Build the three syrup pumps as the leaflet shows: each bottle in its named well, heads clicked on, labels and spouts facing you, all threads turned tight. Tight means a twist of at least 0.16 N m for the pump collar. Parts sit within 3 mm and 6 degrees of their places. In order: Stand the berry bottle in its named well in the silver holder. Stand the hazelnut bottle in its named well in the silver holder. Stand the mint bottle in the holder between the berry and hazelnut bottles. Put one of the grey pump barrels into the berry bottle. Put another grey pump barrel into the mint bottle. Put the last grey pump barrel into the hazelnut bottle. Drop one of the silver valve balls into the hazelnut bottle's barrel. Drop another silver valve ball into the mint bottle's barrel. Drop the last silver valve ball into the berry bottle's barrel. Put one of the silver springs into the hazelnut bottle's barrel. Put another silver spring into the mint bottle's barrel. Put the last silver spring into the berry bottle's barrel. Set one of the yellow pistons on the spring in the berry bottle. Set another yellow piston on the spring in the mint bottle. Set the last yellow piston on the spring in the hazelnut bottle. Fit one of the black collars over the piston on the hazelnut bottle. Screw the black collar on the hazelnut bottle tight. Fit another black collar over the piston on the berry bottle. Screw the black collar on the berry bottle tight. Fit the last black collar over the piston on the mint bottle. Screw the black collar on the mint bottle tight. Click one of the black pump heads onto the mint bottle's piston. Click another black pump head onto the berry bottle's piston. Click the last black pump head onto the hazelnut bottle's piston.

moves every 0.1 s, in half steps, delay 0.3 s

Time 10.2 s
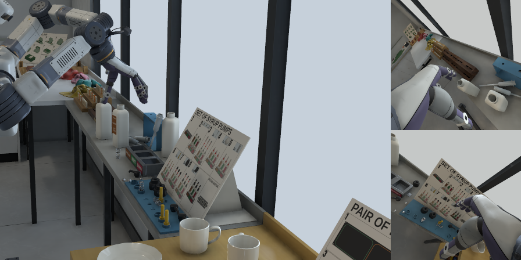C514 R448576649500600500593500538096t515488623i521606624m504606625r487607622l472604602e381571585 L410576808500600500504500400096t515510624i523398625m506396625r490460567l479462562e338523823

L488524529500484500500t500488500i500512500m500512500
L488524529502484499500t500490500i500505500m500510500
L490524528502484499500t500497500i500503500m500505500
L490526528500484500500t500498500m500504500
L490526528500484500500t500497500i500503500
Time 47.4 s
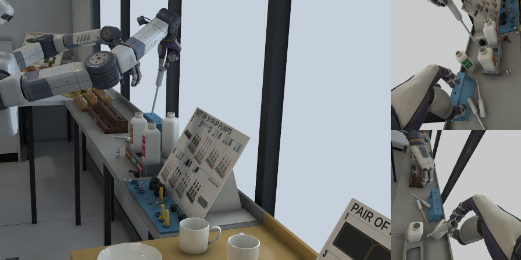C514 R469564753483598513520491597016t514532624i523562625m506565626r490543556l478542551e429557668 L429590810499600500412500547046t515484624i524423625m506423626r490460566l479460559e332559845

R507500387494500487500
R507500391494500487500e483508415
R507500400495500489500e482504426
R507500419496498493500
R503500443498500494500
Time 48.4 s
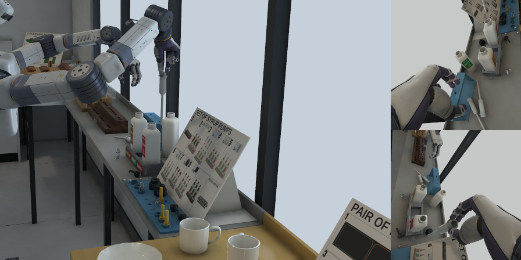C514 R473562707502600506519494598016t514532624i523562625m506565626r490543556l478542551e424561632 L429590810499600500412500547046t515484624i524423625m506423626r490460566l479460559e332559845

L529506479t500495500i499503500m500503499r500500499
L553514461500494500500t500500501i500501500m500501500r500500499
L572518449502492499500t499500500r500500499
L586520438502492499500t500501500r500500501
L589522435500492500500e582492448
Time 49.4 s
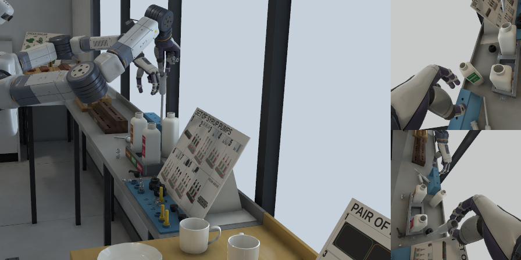C514 R473562707501600506519494598016t514532624i523562625m506565626r490543556l478542551e424561632 L451595795499600500408499540043t515482624i524424625m506424625r490460567l479460559e354557833

L579518443499492498500e564506416
L559514459499494498500
L538508474
L518502490r500500499
L505500496
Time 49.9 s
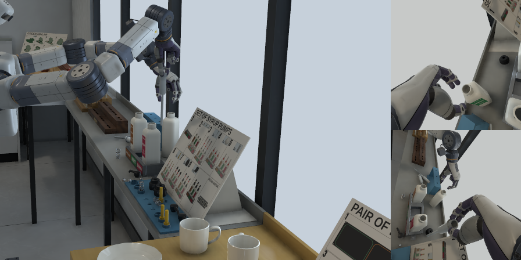C514 R473562707501600506519494598016t514532624i523562625m506565626r490543556l478542551e424561632 L474600778499600500405499532043t515482624i524424625m506424625r490460567l479460559e373559813

hold
hold
hold
L500512500
L498524501499498498500
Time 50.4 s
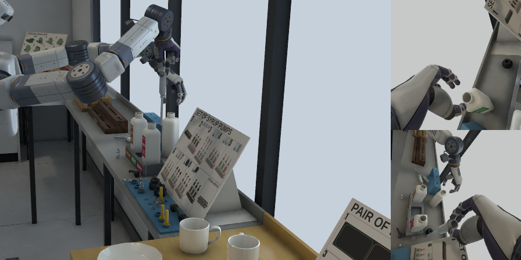C514 R473562707501600506519494598016t514532624i523562625m506565626r490543556l478542551e424561632 L478601776499600500405499531043t515482624i524424625m506424625r490460566l479460559e377560807

L499538502
L499544502
L500546500
L500540500
L499532498
L500520500
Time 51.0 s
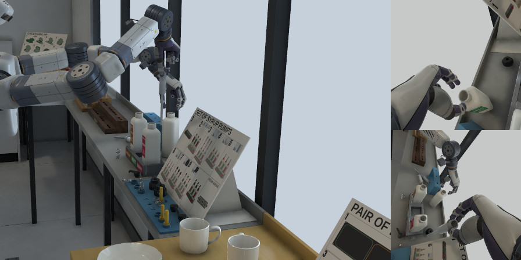C514 R473562707501600506519494598016t514532624i523562625m506565626r490543556l478542551e424561632 L478606776500600500405500530043t515482624i524424625m506424625r490460566l479460559e377563809

L498512501
hold
hold
hold
Lt500494500i500506500m500506500
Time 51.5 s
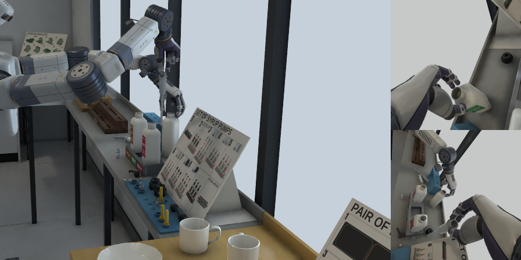C514 R473562707501600506519494598016t514532624i523562625m506565626r490543556l478542551e424561632 L478614776500600500405500530043t515482624i524424625m506424625r490460566l479460559e377567810

Rt503515495m500489495 Lt500496500i500502500m500502500
Lt501483497i499508499m500508498r500500498l500500499
Lt500496500i500505500m500505500r500500501l500501500
Lt500498500r500500501
Lt500493498i499504499m500503499r500499500
Lt502475492i498510497m500509496r500500497l500499498
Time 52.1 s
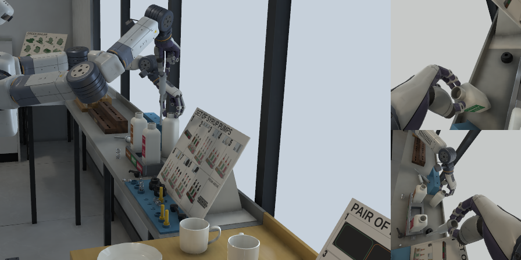C514 R473562707501600506519494598017t515532624i523562625m506565625r490543556l478542551e424561632 L477615776500600500405500530031t515475624i524429625m506429625r490460565l479460559e377567810

Lt504463483i498517494m499516492l501500497
Lt505464484i498518494m499517493r500500497l501499497
Lt505464483i497521493m500519492r500500497l501499498
Lr500500497l500500498
Lt504467485i498519494m500517493r500500497l500500498
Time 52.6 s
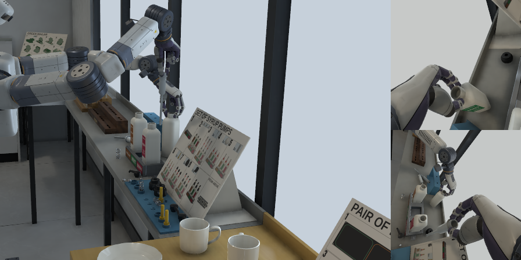C514 R473562707501600506519494598017t515532624i523562625m507565625r490543556l478542551e424561632 L477615776500600500405500530023t515470623i524432625m506432624r490460564l479461557e377567810

Lt504469487i498517495m499516494r500500497l500500498
Lt503472489i498516495m499514495l500499498
L500492500t503475491i497514496m499513496r500499498l500499498
L500476500t503476491m500512495l500499498
L499452498502498499500t503477492i498513497m500511496r500499498e498468494
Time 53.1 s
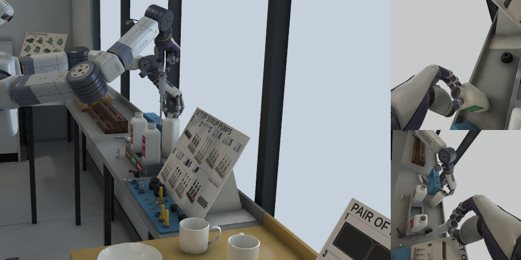C514 R473562707501600506519494598017t515532624i523562625m507565625r490543556l478542551e424561632 L477615776500600500405500530023t515470623i525432625m506432624r490460559l479460554e377567810

L496430493502496499500t503478492i498512497r499499499l500499499e496456493
L492412486500492500500t503478493r499499499e491448492
L486400481500488500500t503479493m500510497r500499499e491446490
L485394477500486500500r500498499e491438484
L484392476500486500500e489436478
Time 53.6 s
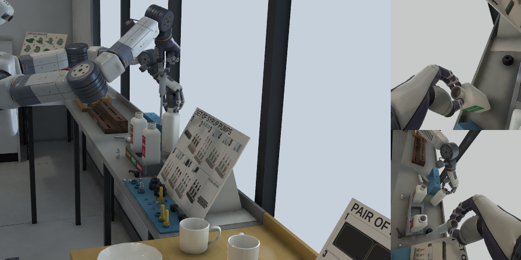C514 R473562707501600506519494598017t515532624i523562625m507565625r490543556l478542551e424561632 L477607776500600500404500529023t515471623i524432625m506432625r490459557l478459551e376562809

L481396472500484500500
L477398467500480500500
L468420455500470500500
L454454437500456500500
L443484421500446500500e478434469
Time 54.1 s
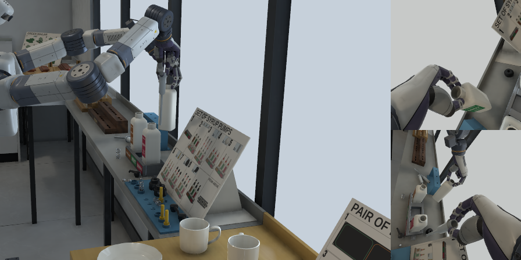C514 R473562707501600506519494598017t515532624i523562625m507565625r490543556l478542551e424561632 L474582770501600500402501518023t516471624i524432625m506432625r490457556l478458551e374547805

L436498413500446500500e480436456
L439514416498450501500e489450451
L447542428499456502500e499472454
L467572452499466502500e509494468
L482596476501478502500e518514484
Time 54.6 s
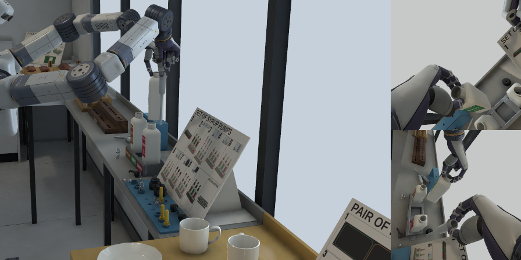C514 R473562707501600506519494598017t515532624i523562625m507565625r490543556l478542551e424561632 L462571754501600500402501482023t516471624i524432625m506432625r490457556l478458551e369532798

L496602495500488500500e520526498
L500598500500492500500t503478492m500511495e519530501
L500578500500494500500e516526499
L498554499e512520498
L500530500500498500500t502476492i498513496
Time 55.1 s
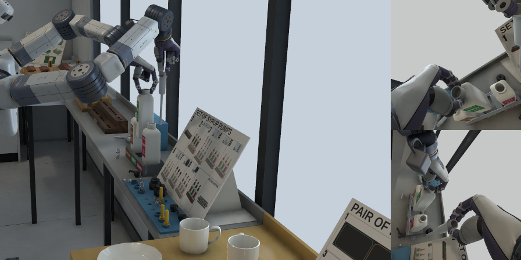C514 R473562707501600506519494598017t515532624i523562625m507565625r490543556l478542551e424560632 L454588744501600500409501458023t516471624i524432625m506432625r490457556l478458551e371531791

hold
L500502500
hold
hold
hold
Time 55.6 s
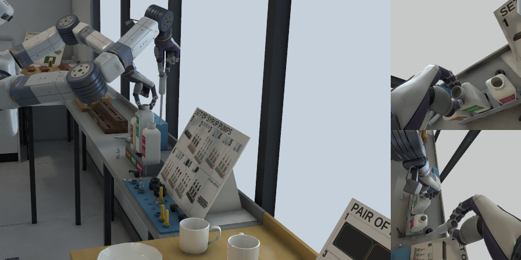C514 R473562707501600506519494598017t515532624i523562625m507565625r490543556l478542551e424561632 L454601744501600500411501455023t516471624i524432625m506433624r490457556l478458551e374535791

L501508502498494499500
L501518502496490499500
L500528500496492499500
Rt502515496m499488494 L500530500
L500540500
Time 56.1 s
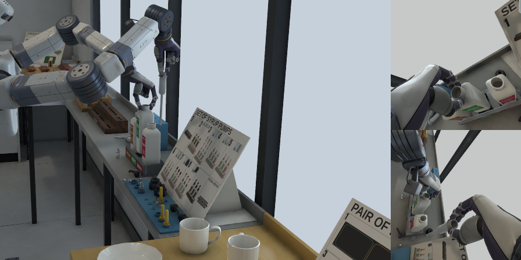C514 R473562707501600506519494598017t515532624i523562625m507565625r490543556l478542551e424561632 L454601744501600500411501454023t516471624i524432625m506433624r490457556l478458551e374536791

L498546501
L498542501e508512498
L500530500
L500514500
hold
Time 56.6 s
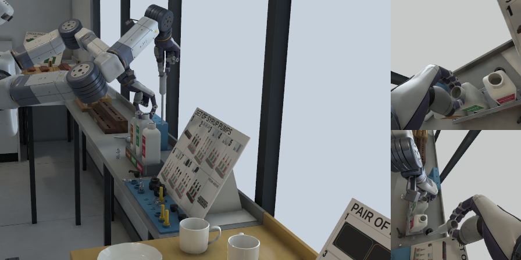C514 R473562707501600506519494598017t515531624i523561625m506564625r490543556l478542551e424561632 L454610744501600498413500451023t516471624i524432625m506433624r490457556l478458551e376540792

L500502500
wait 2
Lt501487496i499506498m500505498
Lt500499500i500500501m500500501
Lt500502500i500498500m500498500
Lt500504500i500496500m500496500
L500502500t500511500i500491500m500491500r500501502l500501501
Lt500511500i500492500m500491500r500504504l500500503
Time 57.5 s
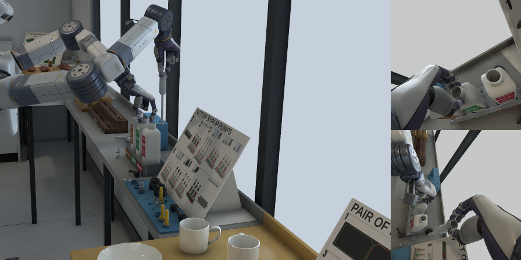C514 R473562707501600506519494598017t515531625i523561625m506564625r490543556l478542551e424561632 L454613744501600498413500451024t516471624i524432625m506432624r490457556l478458551e377541791

Lt500507500i500497500m500496500r500501505l500501504
Lr500501503l501503504
Lr500499504l501502505
hold
Lr500500503
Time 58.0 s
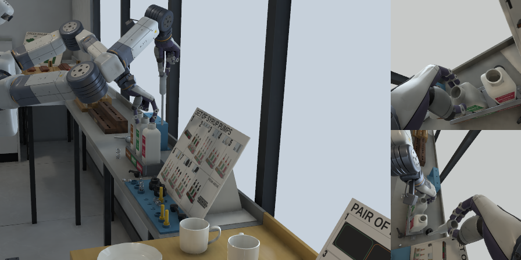C514 R473562707501600506519494598017t515531625i523561625m506564625r490543556l478542551e424561632 L454614744501600498413500451046t515483624i524422625m506422625r490459560l478459554e377541791

Lr500500502l500500502
hold
R499500502 L500498500r500501501
R488500516t501516495m500489495 L501482502r500501501
R476500537 L497466509498498501500
R461498558499500498500 L487466541495492497500
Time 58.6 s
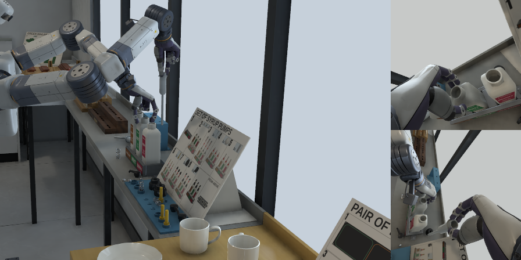C514 R473562707501600506519494598017t515531625i523561625m506564625r490543556l478542551e424561632 L454614744501600498413500451045t515484624i524423625m506423625r490459565l478461560e377541791

R453498571e506492519 L475478577491486497500e462482566
R455498566e504490520 L467490606486480496500e450486588
R466500552e503492516 L464494615484476494500e441492595
R483500526 L463498618482474495500e437500594
R494500508 L464498615481474493500e431504590
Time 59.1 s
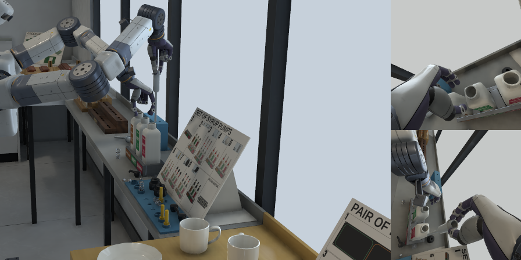C514 R466562718502600505519494598017t514531624i523561625m507564625r490543556l478542551e425560635 L451608753503600494416499445045t515484624i524423625m506423625r490460566l478461560e373538798

L464500615483472493500e428508587
L463502614483472491500e426514581
L462500616483472491500e423518576
L462500616484472490500e419522571
L461500614486474490500e419524562
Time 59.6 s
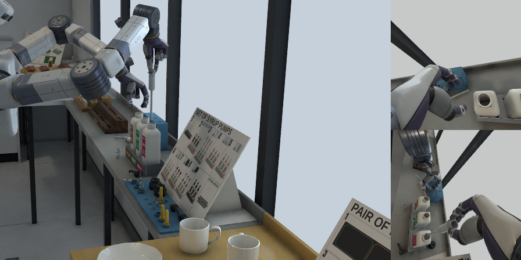C514 R462562723502600506519494598017t514531624i523561625m507564625r490543556l478542551e425559637 L443607781512597481430494428045t515484624i524423625m506423625r490460566l478461560e357538820

L461502614486474490500e417526557
L465502607488478489500e423528549
L470500595491480490500e433528539
L478500572494484494500e449520526
Rt503516495 L485502546495490497500
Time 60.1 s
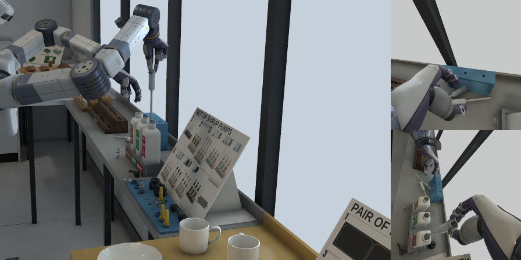C514 R462562723502600506519494598017t514531624i523561625m507564625r490543556l478542551e425559637 L435607807525593473446490416045t515484624i524423625m506423625r490460566l478461560e337543837

L494500521498496499500
hold
hold
R503514497498500501500
R505534496
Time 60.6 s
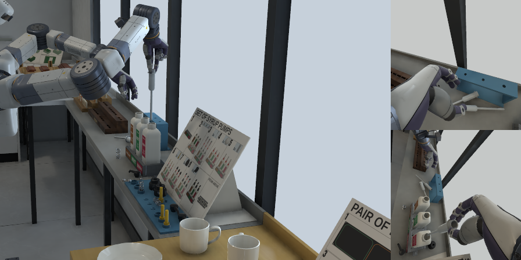C514 R462562723502600506519494598017t514531624i523561625m507564625r490543556l478542551e425559637 L430607823533590470455487411045t515484624i524423625m506423625r490460566l478461560e325548844

R505560496498500501500
R502578499
R500590500
R500592500
R500584500e495538476
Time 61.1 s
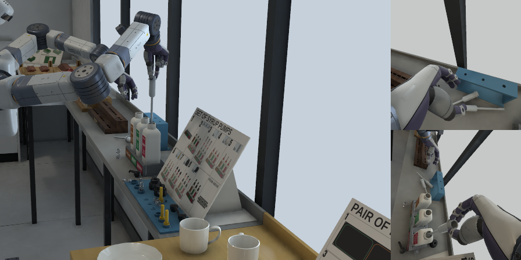C514 R463570722502600504519495598017t514531624i523561625m507564625r490543556l478542551e426562635 L430607823533590471455487411045t515484624i524423625m506423625r490460566l478461560e325548844

R500574500e494526479
R500558500
R499544498
R498540501
R498546501
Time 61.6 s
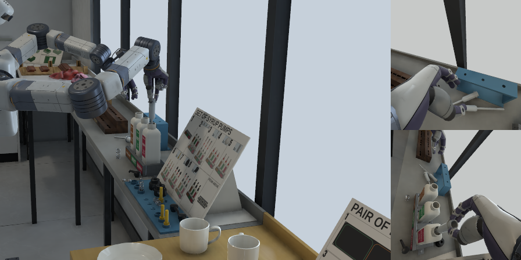C514 R463589723502600504519496598017t514531624i523561625m507564625r490543556l478542551e425572630 L430607822533590471455487411045t515484624i524423625m506423625r490460566l478461560e325548844

R500554500
R500556500
R500550500
R500538500
R500522500
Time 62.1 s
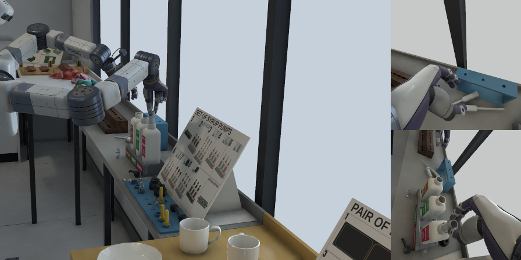C514 R463602722502600504519496598017t514531624i523561625m507564625r490543556l478542551e424577627 L430607823533590471455487411045t515484624i524423625m506423625r490460566l478461560e325548844

hold
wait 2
Rt502508498i500497499m500494498
Rt499500500i500499500m500499500
Rt500498500i500502500m500502500
Rt500496500i499504500m500505500
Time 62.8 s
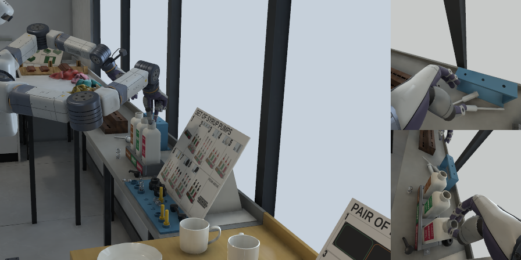C514 R463608722502600504519495598017t514531624i523561625m507564625r490543556l478542551e423581626 L430607823533590471455487411045t515484624i524423625m506423625r490460566l478461560e325548844

Rt501490500i500511500m500511500r500499502l500499501
Ri500510500m500507500r500496504l501498505
Rt501495500r500499505l500499503
Rr500499503l501499505
Rr500501504l500499504
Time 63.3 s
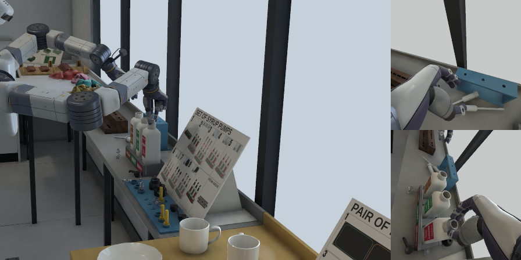C514 R463608722502600504519495598024t514527625i523564625m507568625r490543556l478542551e423581626 L430607822533590471455487411045t515484624i524423625m506423625r490460566l478461560e325548844

hold
Rr500500503l500499502
Rr500500502
Rl501500501
Rr500499501
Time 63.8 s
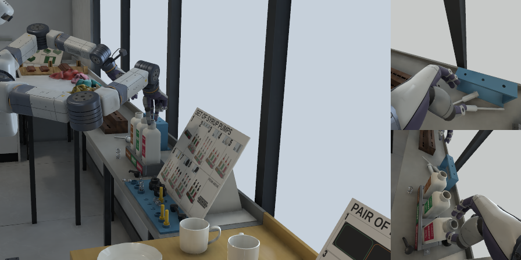C514 R463608722502600504519495598038t515521625i523573625m507573625r490541562l478540558e423581626 L430607822533590471455487411045t515484624i524423625m506423625r490460566l478461560e325548844

Rr500499501
hold
Lt499503501i499495501m500504499
Lt500511502i497486502m499517489
Lt500521501i495477500m499529471
Lt500523498i494478497m500525461
Lt500517497i494487496m501514464
Lm501505483
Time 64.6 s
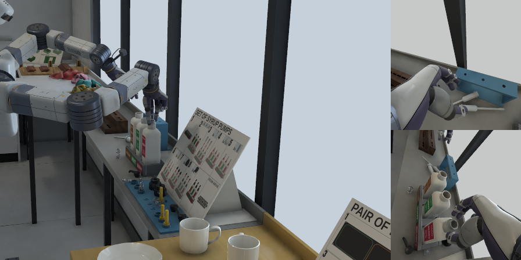C514 R463608722502600504519495598038t515521625i523573625m507573625r490540566l479539559e423581626 L430607823533590471455487411052t515491626i522412627m505436617r490460566l478461560e325548844

Lm500502493
Lm500500496
R500498500 Lt500495501i500505500
R500482500 L488500495501500498500t500488501i500511500
R498466494500502500500 L478500488501500496500t500485501
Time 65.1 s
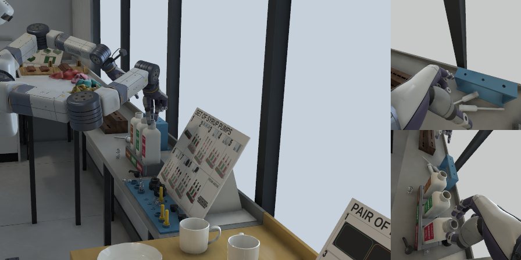C514 R463608722502600504519495598038t515521625i523573625m507573625r490540566l479539559e423581626 L430607823533590471455487411069t515512623i515399625m506457577r490460566l478461560e325548844

R493454471500510500500 L468500485501500496500t500487500i500505498
R486452440498522501500 L466500483500498494500t500488500i500508499
R481460410498534501500e455474422 L472500483502498491500t500487500i500512500
R476466394498540501500 L485500486503498489500t500488500i500513500
R475470389499542502500 L504502493502500485500t500489500i500512500
